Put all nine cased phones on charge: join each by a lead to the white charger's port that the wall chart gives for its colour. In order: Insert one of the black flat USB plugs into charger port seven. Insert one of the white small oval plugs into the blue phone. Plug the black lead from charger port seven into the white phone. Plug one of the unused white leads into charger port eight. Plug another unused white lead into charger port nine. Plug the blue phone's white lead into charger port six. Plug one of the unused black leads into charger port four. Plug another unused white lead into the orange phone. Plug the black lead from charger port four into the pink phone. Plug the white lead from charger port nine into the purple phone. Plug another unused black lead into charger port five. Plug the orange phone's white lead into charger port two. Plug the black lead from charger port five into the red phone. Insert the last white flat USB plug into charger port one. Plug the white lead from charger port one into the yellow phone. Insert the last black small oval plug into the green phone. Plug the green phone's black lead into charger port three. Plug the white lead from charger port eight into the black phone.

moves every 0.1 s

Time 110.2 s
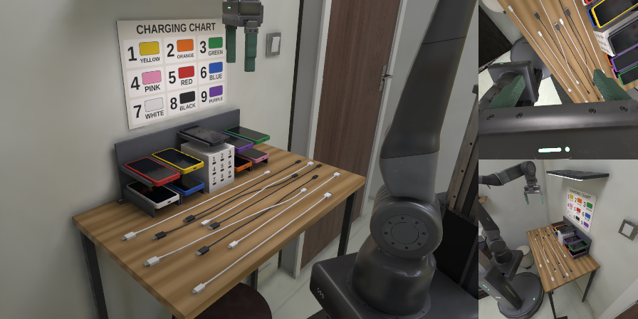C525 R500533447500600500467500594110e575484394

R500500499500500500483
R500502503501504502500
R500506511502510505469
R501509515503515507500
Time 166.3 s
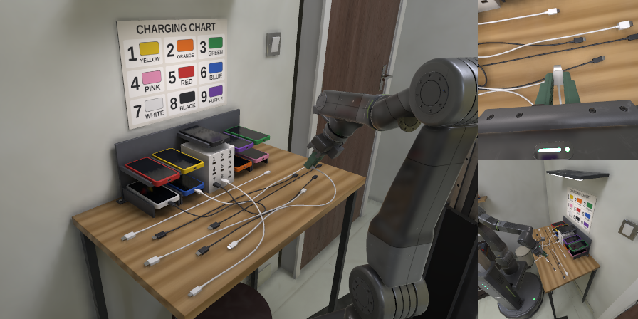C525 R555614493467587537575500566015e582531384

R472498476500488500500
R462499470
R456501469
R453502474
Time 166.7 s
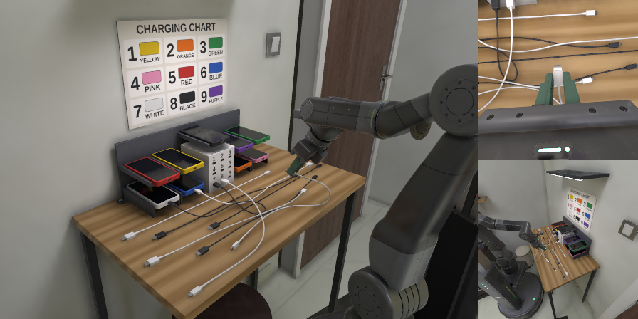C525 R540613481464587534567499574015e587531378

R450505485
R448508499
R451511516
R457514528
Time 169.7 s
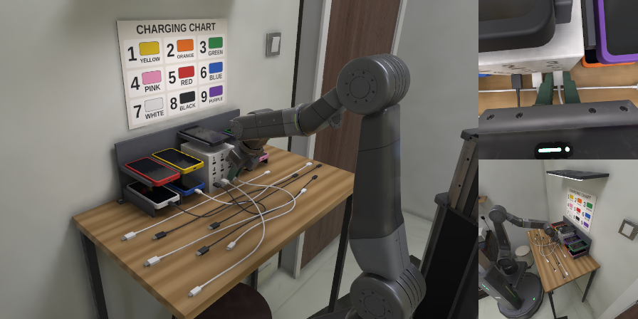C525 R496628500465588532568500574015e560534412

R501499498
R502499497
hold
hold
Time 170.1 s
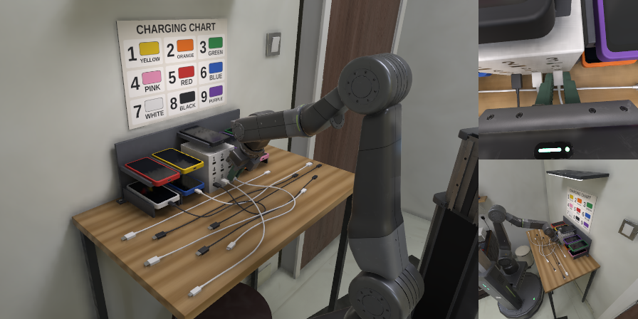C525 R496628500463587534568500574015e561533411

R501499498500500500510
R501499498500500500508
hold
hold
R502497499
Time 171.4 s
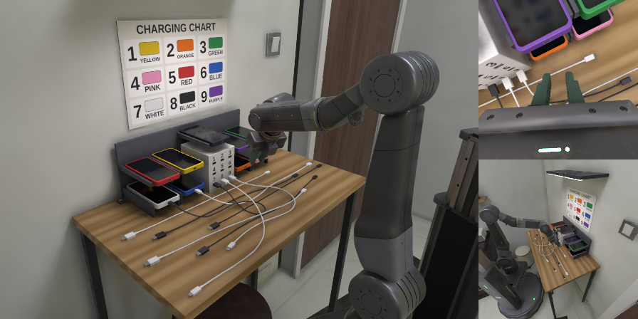C525 R516617507480587545591500540023e569531405

R527497519501519500500
R528498519501519500500
R528498518500519500500
R528498518500519500500
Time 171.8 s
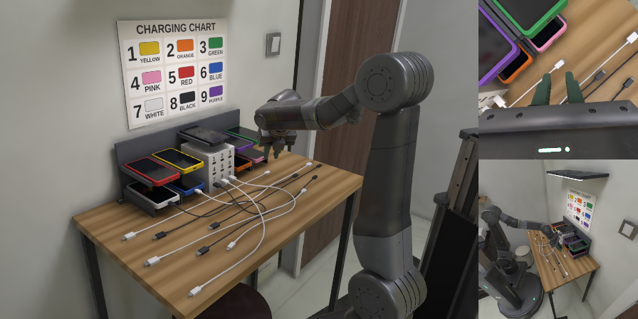C525 R528616516493587549599501513023e568532408

R527499518500518499500
R528499518500518499500
R528499517501519499500
R528499517501519500500
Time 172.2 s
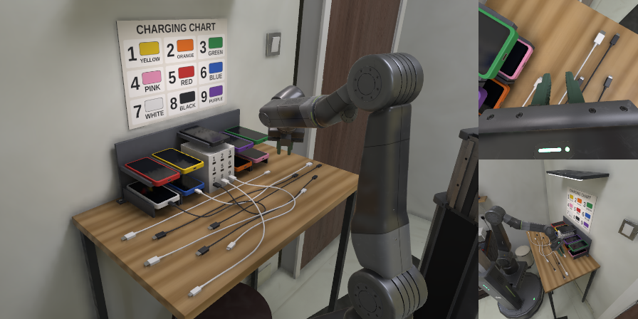C525 R541616524508587549599500485023e566533414

R528500517500519500500
R528501517500519500500
R527502517501519499500
R527503517501519499500
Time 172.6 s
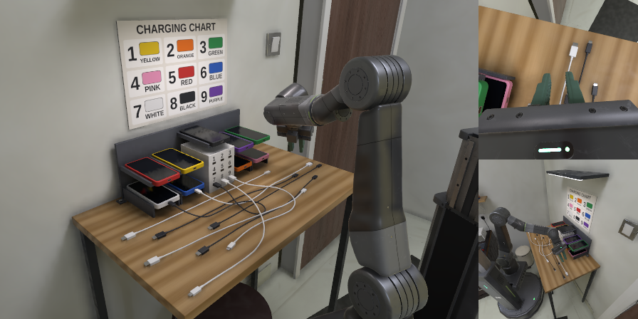C525 R553616532521587545590500457023e565536422

R526506517500518500500
R525509516500518500500
R521515514500514499500
R516518511500509499500
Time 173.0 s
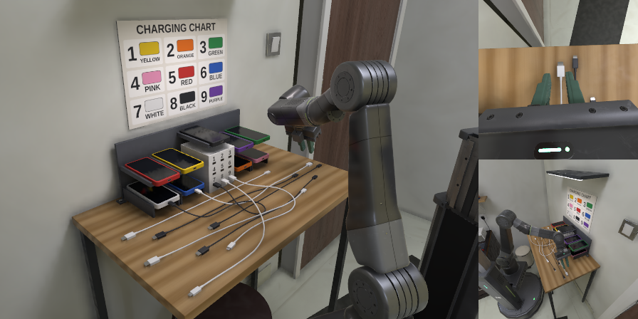C525 R563621539532587537576499436023e563539433

R509511506501504500500
R503503501501501500500
hold
hold
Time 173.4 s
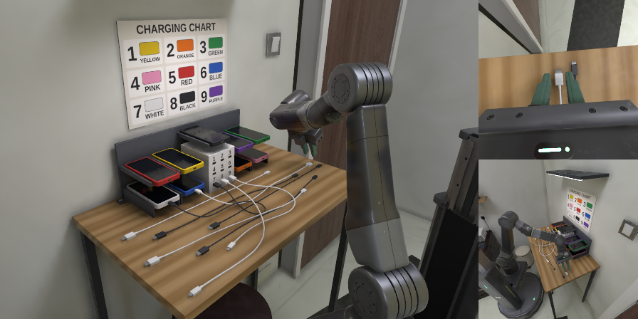C525 R566624541534587537574500433023e563541435

hold
hold
R499499499
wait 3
R500513498
R501525497
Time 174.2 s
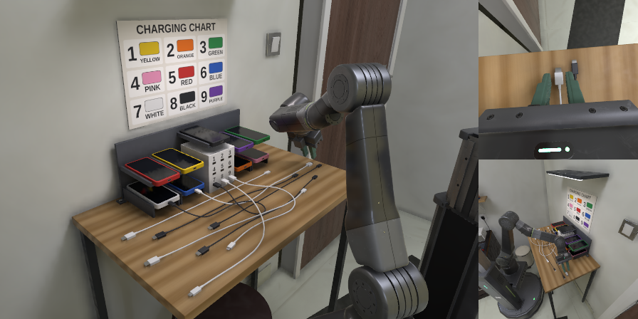C525 R566626541534587537574500433023e563541436

R501522498
R500513499
R500508499
R500506499
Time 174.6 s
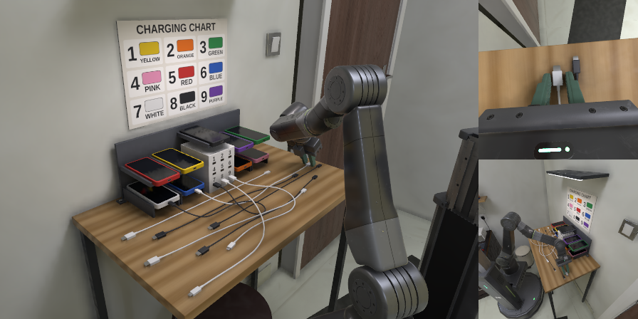C525 R566634541534587537574500433023e562542438

hold
hold
R500500499
R500500499500500500477
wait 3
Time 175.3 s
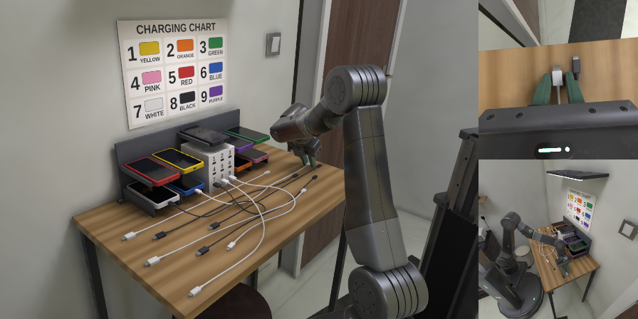C525 R566634541534587537574500433015e562542439

hold
hold
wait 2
R496486495500494500500
R492472491500488500500
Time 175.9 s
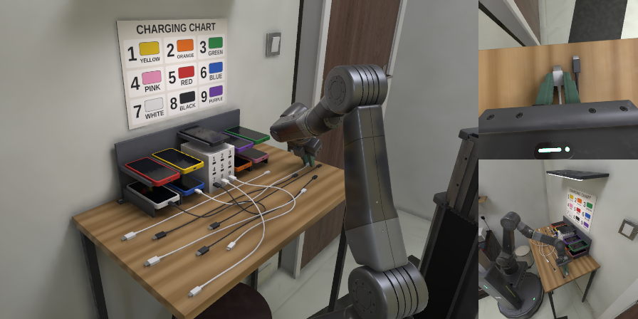C525 R565632540533587538576500435015e562541437

R487469486500485500500
R482477485500483500500
R478482484500482500500
R476485483500482500500
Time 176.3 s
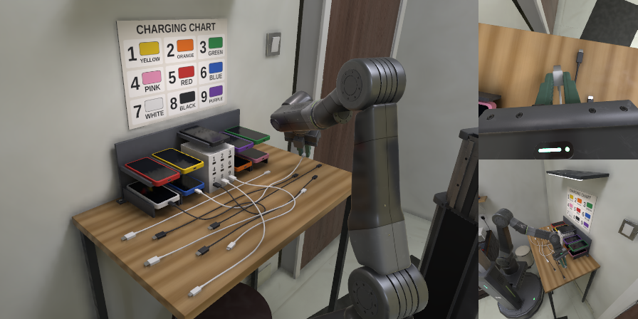C525 R558621534522586545590500456015e565536425

R475488481499482500500
R475490481500482501500
R474492481500482501500
R474492480500481500500
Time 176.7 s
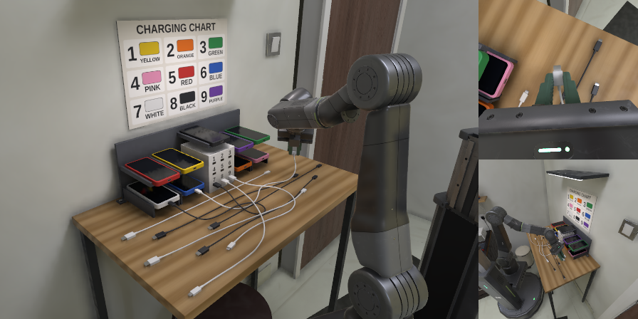C525 R547617526509587549598500482015e567533415

R474493479500481500500
R475493479500482500500
R475494479499482500500
R475495479499482501500
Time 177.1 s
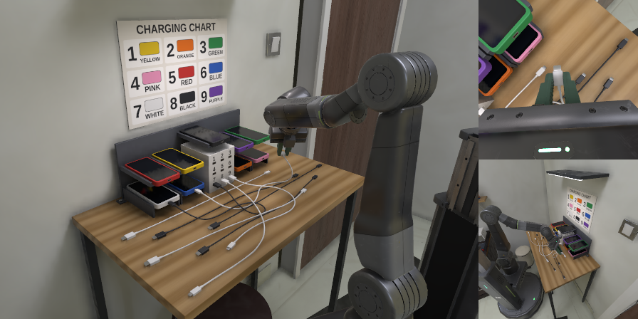C525 R537615518497587550600499507015e570532408

R475495478500482501500
R475495477500482500500
R476497477500482500500
R476498477500482500500
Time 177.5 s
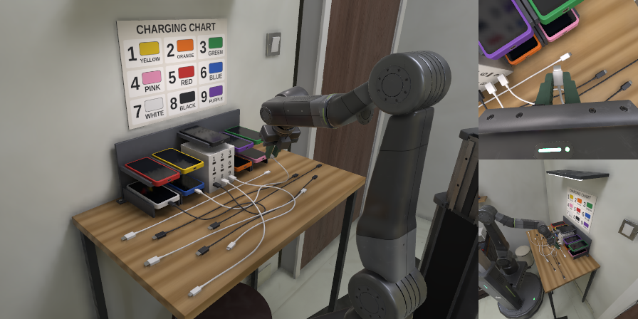C525 R525613508482587546593500537015e572531402

R476497477500481500500
R476497477499481501500
R476499477499482501500
R475501478500483500500
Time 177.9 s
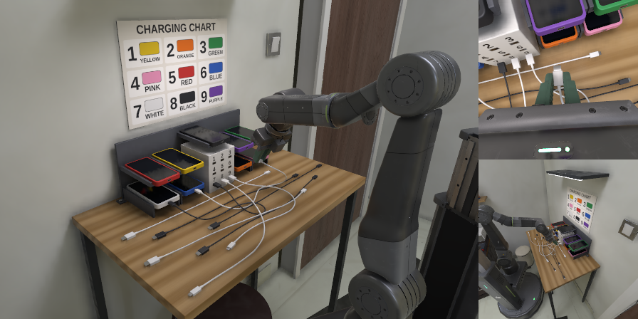C525 R515612498469587539579500561015e574530398

R472507482500485500500
R470513489500489500500
R472516502500494500500
R478515511
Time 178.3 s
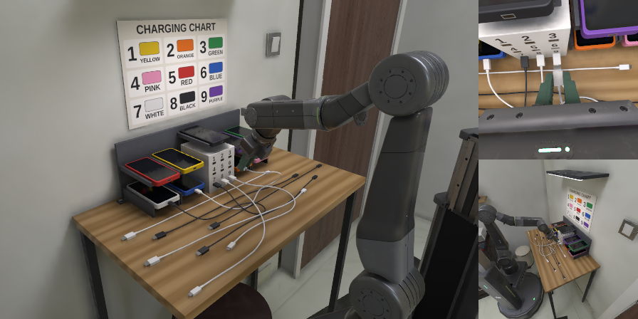C525 R502617494464587534568500574015e570531402

R488509510
R496502503500500501500
R501499499
hold
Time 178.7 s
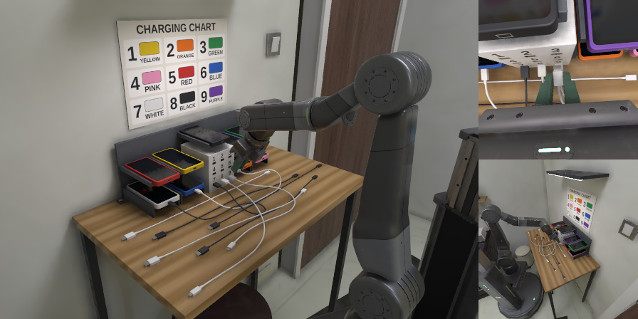C525 R499620497463587533567500574015e567532405

hold
R498499502
R495499505
R495499505
